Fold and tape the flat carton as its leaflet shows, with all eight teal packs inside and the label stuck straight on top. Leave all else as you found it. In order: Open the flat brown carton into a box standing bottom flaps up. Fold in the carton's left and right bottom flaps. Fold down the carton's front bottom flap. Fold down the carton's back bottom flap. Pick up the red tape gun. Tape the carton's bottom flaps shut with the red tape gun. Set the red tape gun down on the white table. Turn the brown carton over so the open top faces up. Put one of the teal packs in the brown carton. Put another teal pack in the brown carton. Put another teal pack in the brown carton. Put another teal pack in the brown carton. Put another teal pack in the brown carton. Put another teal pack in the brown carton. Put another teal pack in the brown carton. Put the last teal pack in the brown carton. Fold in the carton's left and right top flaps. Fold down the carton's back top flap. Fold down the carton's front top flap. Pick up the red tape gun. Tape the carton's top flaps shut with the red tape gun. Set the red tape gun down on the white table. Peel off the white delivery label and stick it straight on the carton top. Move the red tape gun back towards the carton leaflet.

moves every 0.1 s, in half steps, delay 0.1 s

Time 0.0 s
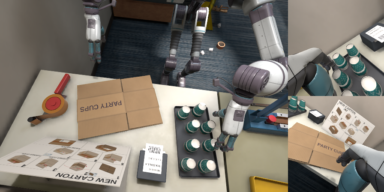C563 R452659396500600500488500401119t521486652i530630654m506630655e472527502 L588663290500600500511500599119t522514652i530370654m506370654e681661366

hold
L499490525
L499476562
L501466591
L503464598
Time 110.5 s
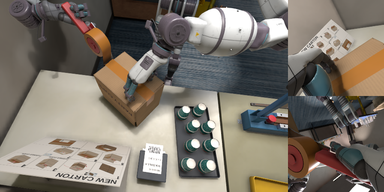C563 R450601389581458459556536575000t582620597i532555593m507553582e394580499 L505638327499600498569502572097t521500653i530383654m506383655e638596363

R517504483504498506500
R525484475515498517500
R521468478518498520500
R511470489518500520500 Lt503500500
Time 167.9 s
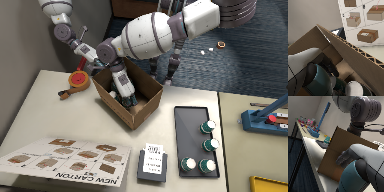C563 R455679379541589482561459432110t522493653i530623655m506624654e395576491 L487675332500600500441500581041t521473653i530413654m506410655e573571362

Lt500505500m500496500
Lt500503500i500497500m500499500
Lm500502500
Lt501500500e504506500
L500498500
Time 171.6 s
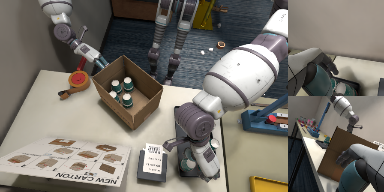C563 R455679379541589482561459432110t522493653i530623655m506624654e395576491 L557662256499600499434500575054t522479653i530405654m506404655e615567355

L496502499
hold
hold
hold
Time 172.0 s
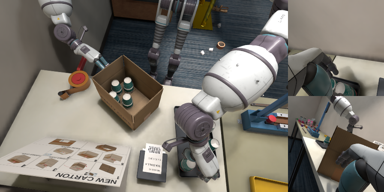C563 R455679379541589482561459432110t522493653i530623655m506624654e395576491 L557662256499600499434500575054t522479653i530405654m506404655e615567355

hold
hold
L502528501
L503554503t500498500i500501500m500502500
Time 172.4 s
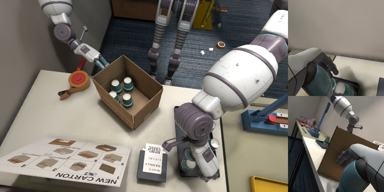C563 R455679379541589482561459432110t522493653i530623655m506624654e395576491 L557663256499600499434500575054t522479653i530405654m506404655e615567355

L503566503t500494500i500505500m500506500
L500550500500500500500t500491500i500508500m500509500e486526503
L498530499t500490500i500510500m500510500
L499514502t500498500i500501500m500501500
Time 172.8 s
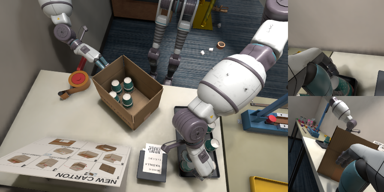C563 R455679379541589482561459432110t522493653i530623655m506624654e395576491 L557674256499600500434499575041t522473653i530411655m506411655e613574355

L501508503t500495499i499502499m500500499
Lt501491498i499503499m500501499
L500504500t500492498m500502499
L502490501t500492498i500506499m500504499
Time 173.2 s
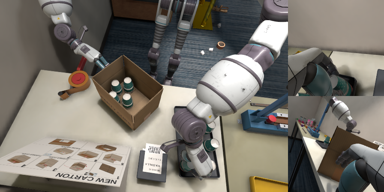C563 R455679379541589482561459432110t522493653i530623655m506624654e395577491 L557675256499600499434500575039t522471653i530411654m506411654e612574355

L503446499t500493499
L501396498e527436496
L499364497e529418498
L499366504e525424501
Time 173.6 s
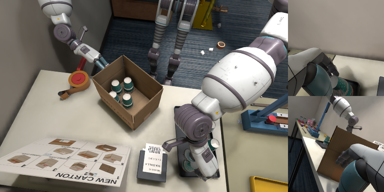C563 R455679378541589482561458433110t522493653i530623655m506624654e395576491 L557661256499600499434500575038t521471653i530413654m506412654e615568355

L495370507502498501500e521430502
L488372515502494501500t501492499e514430503
L475382531503492499500e506432507
L460394553503492499500e500438506
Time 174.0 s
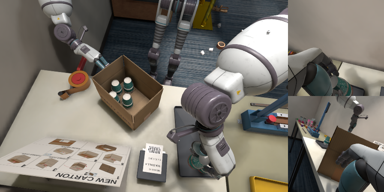C563 R455679379541589482561459432110t522493653i530623655m506624654e395577491 L556634259498600499432500573038t521471653i530413654m506412654e620552355

L445416575501492498500e493448506
L434440592501490498500e484456507
L424466601503490499500e474470505
L421484602503492499500e467480502
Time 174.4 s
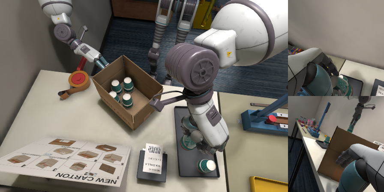C563 R455679379541589482561459432110t522493653i530623655m506624654e395577491 L544618275499600498427500569037t521470653i530413654m506412654e620541357

L422500607503492499500e461490500
L422504607503490499500e454494501
L422500607502490501500e450494502
L419500608502492501500e443496503
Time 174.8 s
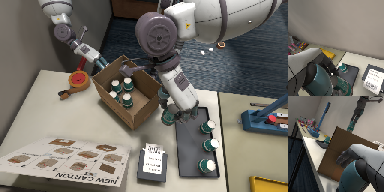C563 R455679379541589482561458432110t522493653i530623655m506624654e395577491 L528617296499600498423500564037t521470653i530413654m506412654e613538357

L421504609503492499500e437502503
L419502608503490499500e431494507
L421504609503490499500e421474514
L422504607503492499500e418474517
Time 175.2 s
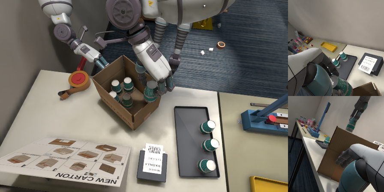C563 R455679379541589482561459432110t522493653i530623655m506624654e395576491 L512617318499600499419500559037t521470653i530413654m506412654e601537358

L419500608502494501500e420486518
L426504602502494501500e425502516
L454502563
L482500523
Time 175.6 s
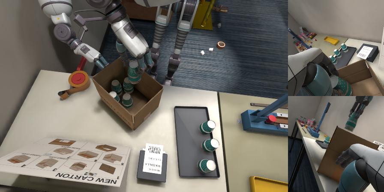C563 R455679379541589482561458432110t522493653i530623655m506624654e395576491 L497618339499600499416500555037t521470653i530413654m506412654e584533361

hold
hold
hold
L499500502
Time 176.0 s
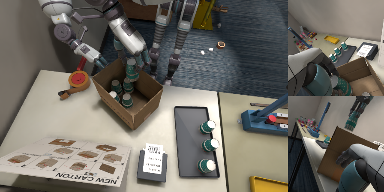C563 R456679379541589482561459432110t522493653i530623655m506624654e395576491 L496618340498600499416499555037t521470653i530413654m506412654e582534362

L499500504
hold
L501500503
hold
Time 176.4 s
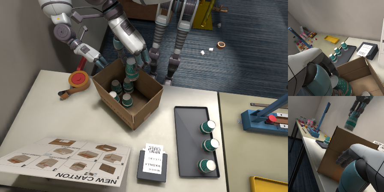C563 R455679379541589482561459432110t522493653i530623655m506624654e395576491 L496618341499600499416499555037t521470653i530413654m506412654e582534362

hold
hold
L503554503
L508610507e491558490
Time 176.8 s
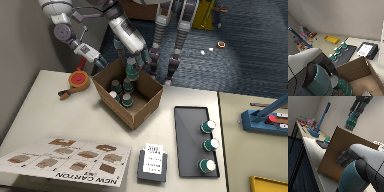C563 R455679379541589482561459432110t522493653i530623655m506624654e395576491 L496618341498600499416499555037t521470653i530413654m506412654e582534362

L510646508e485578490
L507636505e483574493
L505636504e482578497
L504636506e479580498
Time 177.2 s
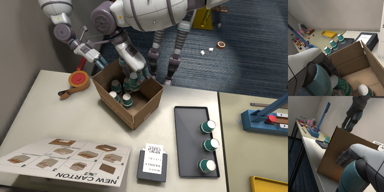C563 R455679379541589482561459432110t522493653i530623655m506624654e395576491 L498646342499600500416499555037t521470653i530413654m506412654e580547360

L501618503e480570503
L501598503
L500572500t500492498i500506499
L501554503t500494499i500504500m500503500
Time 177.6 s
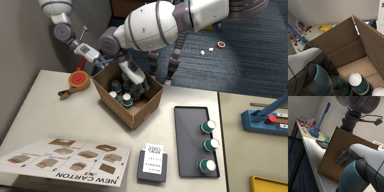C563 R455679379541589482561458432110t522493653i530623655m506624654e395576492 L498670343499600500416499555037t521470653i530413654m506412654e576562360

L502528501t500498500i500501500m500501500
L500510500t500501500i500499500m500499500
hold
Lt501501500i500499500m500499500
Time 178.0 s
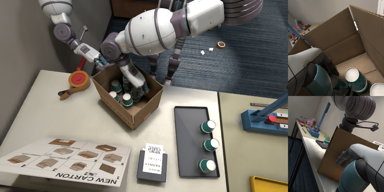C563 R455679379541589482561459432110t522493653i530623655m506624654e395576491 L498675343499600499416499555039t521472653i530412654m506412654e575567361

Li500499500m500499500
Lt500503500i500497500m500496500
Lt500504500i500496500m500495500
hold
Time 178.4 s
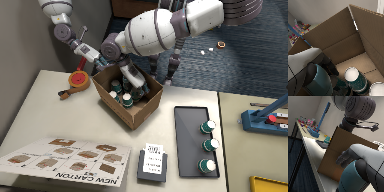C563 R455679379541589482561459432110t522493653i530623655m506624654e395576491 L498675343499600499416499555044t521474653i530409654m506409654e575568361

Lt500501500i500499500m500499500
Li500501500m500501500
Lt500501500i500501500
L500498500
L500494500i500499500
L500482500
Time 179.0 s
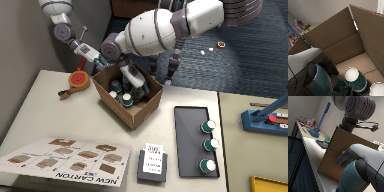C563 R455679379541589482561459432110t522493653i530623655m506624654e395576491 L498675343499600499416499555048t521476653i530408654m506407654e575568361

L501436498e508456497
L499388497e515424495
L494358493e517410496
L494362493e515420500
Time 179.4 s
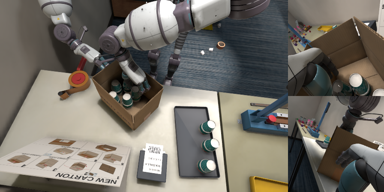C563 R455679378541589482561458433110t522493653i530623655m506624654e395576491 L498663342498600499416499555049t521477653i530407654m506407654e577559360

L502364484501500498500e523422501
L519372473501502498500t500502500i500498500m500498500e539424500
L563420460501506498500t500503500i500497500m500497500e572446492
L605466446501508498500e607466484
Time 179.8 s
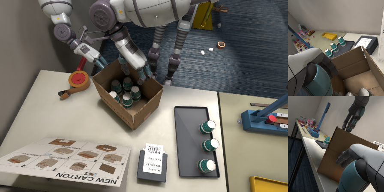C563 R455679379541589482561458433110t522493653i530623655m506624654e395576491 L499634339499600499417500555050t521477653i530407654m506407654e583542360

L627494438500512500500e626478485
L631502440500514500500e628484490
L628502441499516497500e627484498
L628506443499516497500e625490504
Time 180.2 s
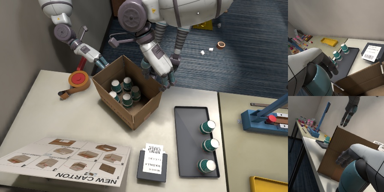C563 R456679379541589482561459432110t522493653i530623655m506624654e395576491 L522630328499600499422500562054t521479653i530404654m506404654e607536357

L626504442498516499500e629492512
L627502440498516499500e626494519
L629504439498516499500e622498524
L628508441500516500500e618502529
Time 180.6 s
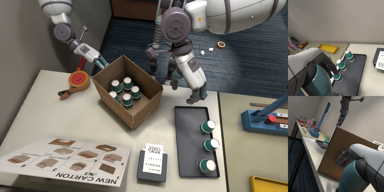C563 R455679379541589482561458432110t522493653i530623655m506624654e395576492 L549631315500600498430501571055t521479653i530404654m506404654e633535359

L626522442501516498500e611512530
L616532445498514499500e606536531
L600568453498510499500e586566521
L580602465498506499500e556572511
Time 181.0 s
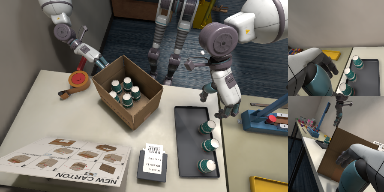C563 R455679379541589482561458433110t522493653i530623655m506624654e395576491 L575635303500600498438502579055t521479653i530404654m506404654e657538366

L547624478498504499500e516566498
L520622486e491558490
L505586498e485540490
L499536502
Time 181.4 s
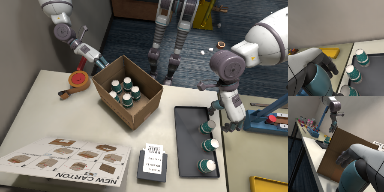C563 R456679379541589482561459432110t522493653i530623655m506624654e395576491 L587658298501600498441502581055t521479653i530404654m506404654e662551366

hold
hold
hold
hold
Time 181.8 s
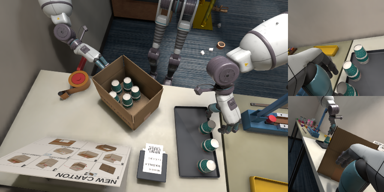C563 R455679379541589482561459432110t522493653i530623655m506624654e395576491 L587662298501600497441503581055t521479653i530404654m506404654e662554366

L497500497
L498500495
hold
hold
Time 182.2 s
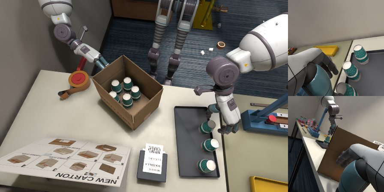C563 R455679379541589482561459432110t522493653i530623655m506624654e395576491 L587662297501600497441503581055t521479653i530404654m506404654e661554365

hold
L499528502e506534500
L499554504t500497500i500501500m500502500e503554499
L502568505t500494500i500505500m500505500e495550496
